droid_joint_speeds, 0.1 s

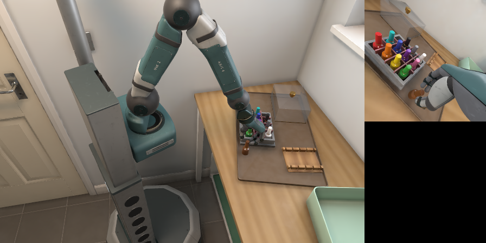R joints 34 18 136 1 0, 399 -207 90, -18 12 -98, 81 -54 -21, 24, tips 16 27 124, 21 67 125, 4 65 126. Torso joints 668. Base. Camera -179 -677 908, 36 61 -71, 85 -52 -2

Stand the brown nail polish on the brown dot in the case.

[-0.01, 0.09, 0.01, -0.11, 0.01, 0.84, 0.000, 0.013, 0.000, 0.000, -0.012, 0.000, 0.000, -0.015, 0.007, 0.000, 0.000, 0.000, 0.00]
